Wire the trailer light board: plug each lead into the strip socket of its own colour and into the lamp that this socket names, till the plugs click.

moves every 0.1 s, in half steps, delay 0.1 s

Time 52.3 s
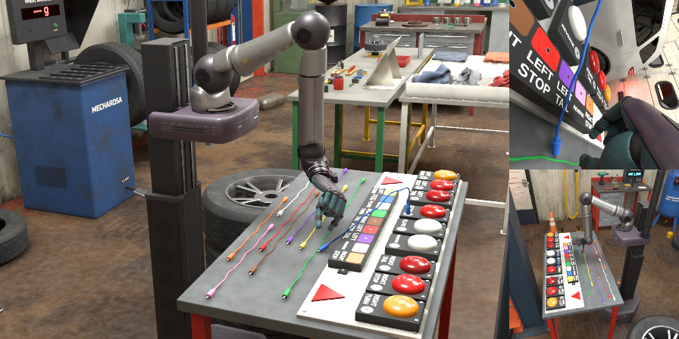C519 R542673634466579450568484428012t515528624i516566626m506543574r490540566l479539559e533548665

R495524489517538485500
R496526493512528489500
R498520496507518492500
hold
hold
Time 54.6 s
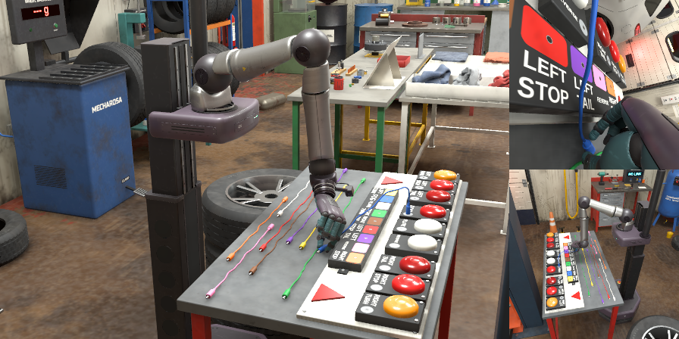C519 R542687632464587466548486414007t514532624i515564625m506544575r490540566l479539560e534559659

R496512500t501505500i500494500
Rt502504500i500494500
Rt504505499i501493498m500500499
Rt506515495i503482493m500500497r500500498l500501498
Rt507525491i505473488r500500497l501500497
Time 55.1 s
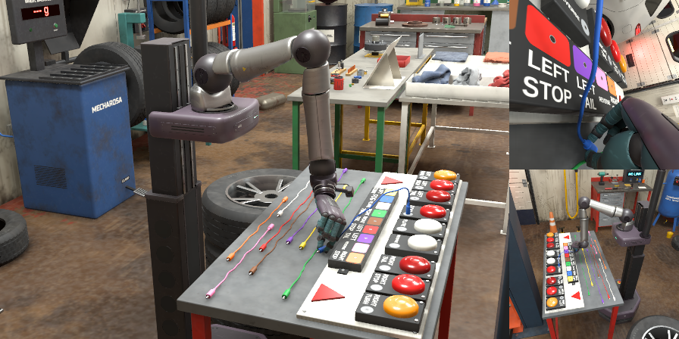C519 R542688633464587466548486414000t510536624i516558626m506544574r490540566l479539560e534559660

Rt507526490i505472488m500500497r500500497l501501497
R495502498m500500497r500500497l501501497
R496494500m500500497r500500497
R496482500i505474487m500500497r500500497l500500498
R496468500m500500497r500500497l500500498
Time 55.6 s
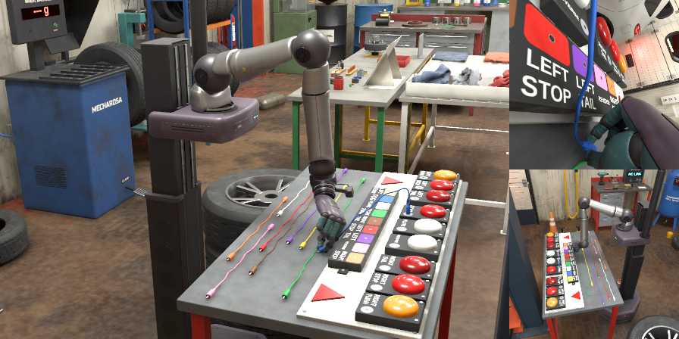C519 R542688633464587466548486414000t510537624i517556626m506544569r490540561l479540555e534559660

R497460499t507519493i503481491m500500497l500500498e484464499
R498462501t506513496i502488495m500500497r500501497l500501498e483464497
R498472501m500500497l500501498
R498482501
Rt504513496m500501498r499501499l500501499
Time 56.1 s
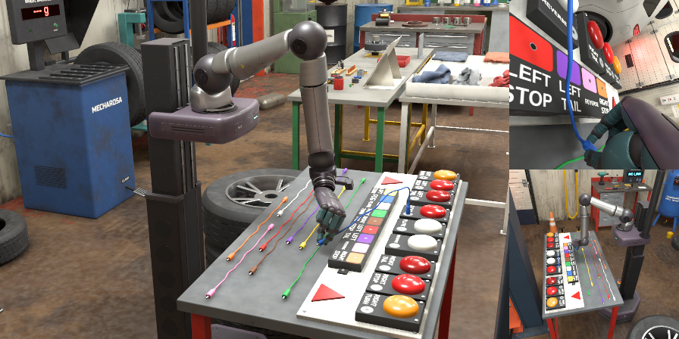C519 R542681633464587466548486414000t512536624i516557626m507544564r490541557l478541552e531553660

hold
hold
Rt502513496r500502499
hold
hold
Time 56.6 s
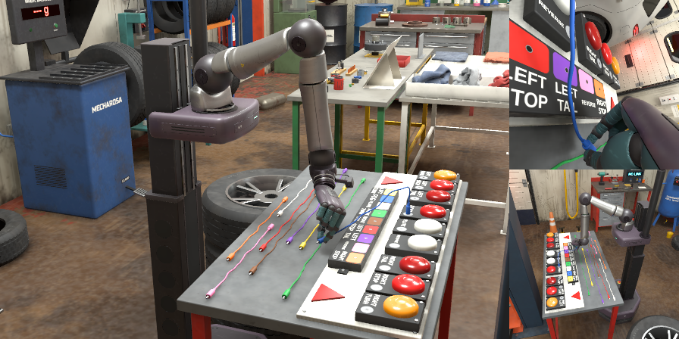C519 R542681633464587466548486414000t512536624i516557626m507545563r490542556l478542551e531552660

hold
R498500501
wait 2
R502490508503504492500
R505480515503508485500
R511472526507514474500
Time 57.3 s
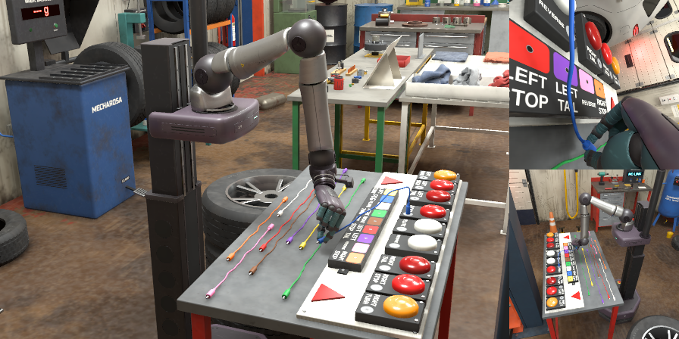C519 R542680633465588467547486413000t511536624i516557626m507545563r490543556l478542551e531551660

R515468535510518466500
R522468547510520459500
R527468558511522456500
R535470568511522456500t501513496i502486495
R539470577513522455500
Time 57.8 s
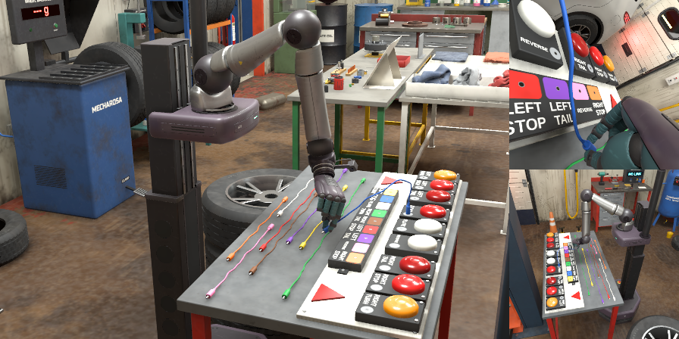C519 R547675642484596476532482407000t511536624i516557626m507545563r490543556l478542551e527545660

R544472586513522455500e502492508
R546474591513522455500
R548476594511522456500
R552480597511522456500
R554482601511522456500
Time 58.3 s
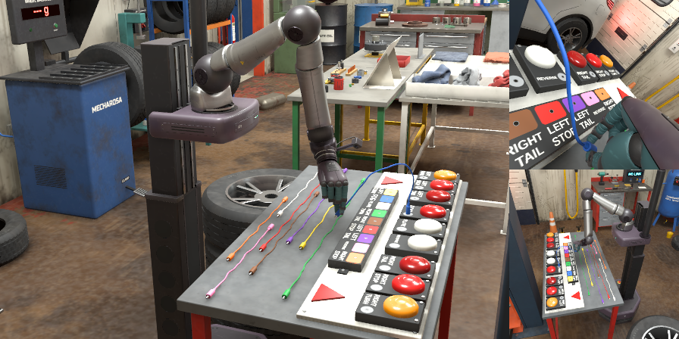C519 R558669659512598484511483402000t509536624i516557626m507545563r490543556l478542551e530545663

R554484601513522455500
R554486601513522455500e535532529
R554488598513522455500e538540530
R553492594511522456500
R551496591511522456500
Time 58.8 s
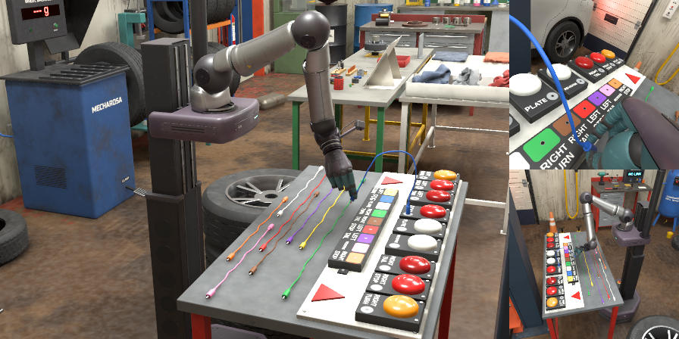C519 R570666680539591488492490401000t509536624i516557626m507545563r490543556l478542551e537551669

R548500585511522456500
R545504580513522455500
R543506570512522453500
R538510561512522453500
R533516551513522455500
